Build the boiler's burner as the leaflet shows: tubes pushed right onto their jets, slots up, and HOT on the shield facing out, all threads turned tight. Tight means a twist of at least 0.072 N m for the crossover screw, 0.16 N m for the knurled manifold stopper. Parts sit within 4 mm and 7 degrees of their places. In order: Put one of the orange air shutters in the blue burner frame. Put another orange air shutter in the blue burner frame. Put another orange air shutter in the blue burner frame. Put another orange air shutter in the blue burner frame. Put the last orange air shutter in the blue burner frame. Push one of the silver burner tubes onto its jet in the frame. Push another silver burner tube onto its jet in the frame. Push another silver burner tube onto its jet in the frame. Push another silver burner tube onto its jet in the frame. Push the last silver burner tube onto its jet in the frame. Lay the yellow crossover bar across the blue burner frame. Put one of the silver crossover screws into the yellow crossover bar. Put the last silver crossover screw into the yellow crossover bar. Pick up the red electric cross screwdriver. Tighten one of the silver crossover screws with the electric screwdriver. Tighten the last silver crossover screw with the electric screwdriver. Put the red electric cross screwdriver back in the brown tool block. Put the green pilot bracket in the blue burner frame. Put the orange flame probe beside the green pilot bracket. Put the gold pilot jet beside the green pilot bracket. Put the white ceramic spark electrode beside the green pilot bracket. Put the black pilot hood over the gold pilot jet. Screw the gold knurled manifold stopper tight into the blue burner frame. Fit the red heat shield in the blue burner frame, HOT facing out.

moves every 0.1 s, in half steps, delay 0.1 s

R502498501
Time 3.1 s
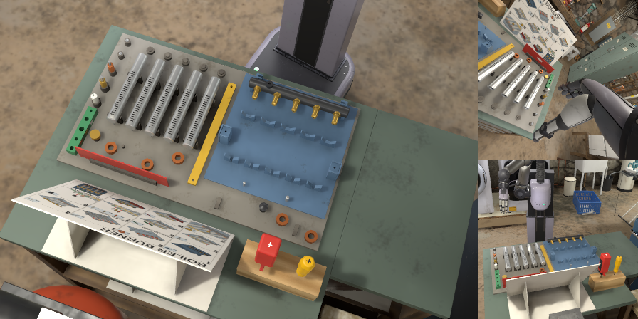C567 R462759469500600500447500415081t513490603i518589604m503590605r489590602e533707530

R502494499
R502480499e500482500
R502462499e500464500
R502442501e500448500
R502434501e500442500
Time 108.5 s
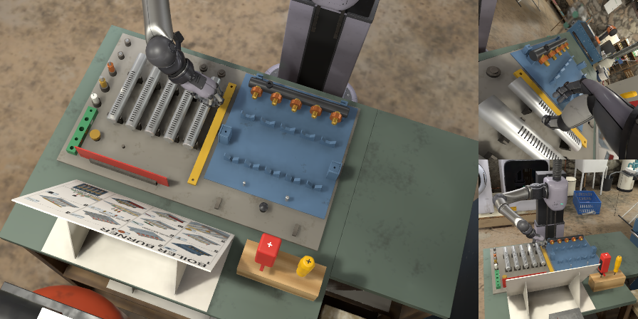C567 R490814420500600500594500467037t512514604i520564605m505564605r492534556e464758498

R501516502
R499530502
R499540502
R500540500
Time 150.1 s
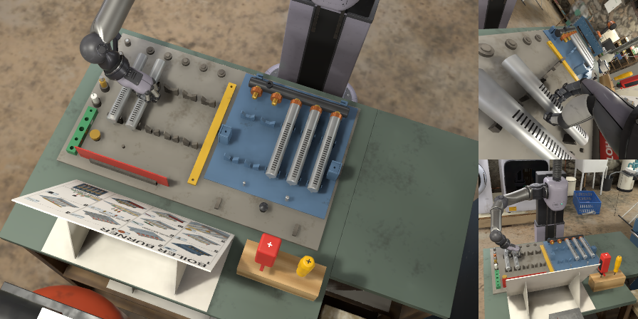C567 R451823427500600500594500467024t513521604i520557605m505557605r492534555e464759493

Rt502522493i499489497m499490496r500500497
R502494501i499488497m499489496
R502488501r500500498
R502476501t502521493r500500498
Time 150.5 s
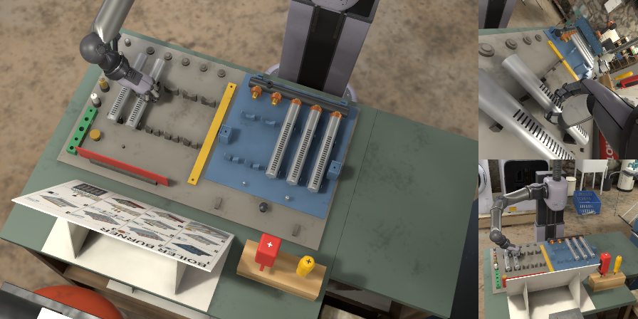C567 R451822427500600500594500467022t513522604i520556605m505556605r492534552e464759493

R502462501r500500498
R509448496
R521436492r500500498
R545436482
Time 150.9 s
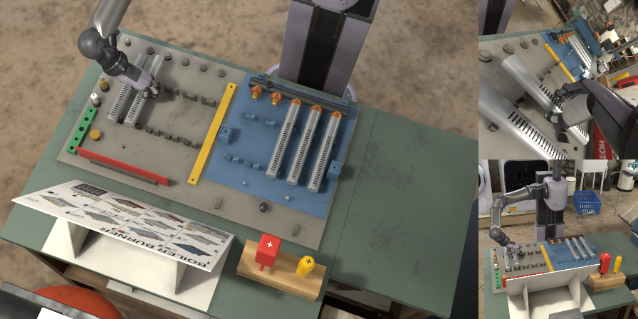C567 R452816427500600500594500467022t513522604i521556605m505556605r492534550e464757495

R574444469
R602460457r500501498
R631476445e499500489
R648488437e501504475
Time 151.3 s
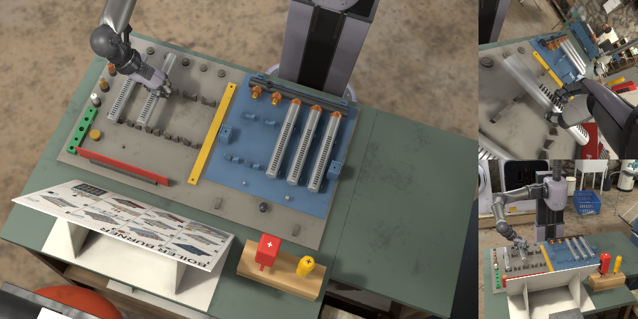C567 R465809421500600500594500467022t513522604i521556605m505556605r492535548e464755495

R658494431e502506459
R660496430r500501499e507502446
R662498431
R661498433
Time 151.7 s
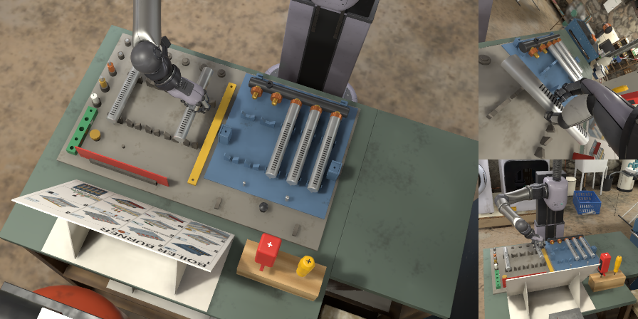C567 R490808409500600500594500467022t513522604i521556605m505556605r492536547e465756487

R661498433
R655504435
R642514442e532504411
R616528453
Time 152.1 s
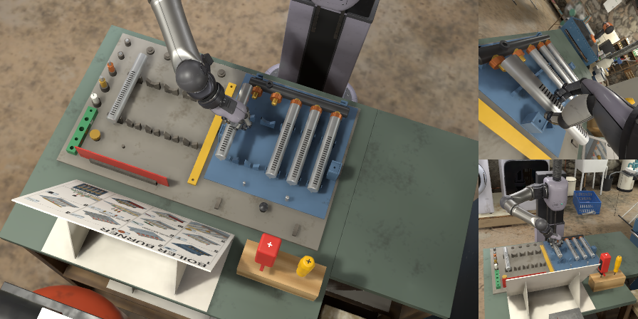C567 R514809399500600500594500467022t513522604i521556605m505556605r492536546e469754473

R585540465
R554544478
R528542489
R513532498
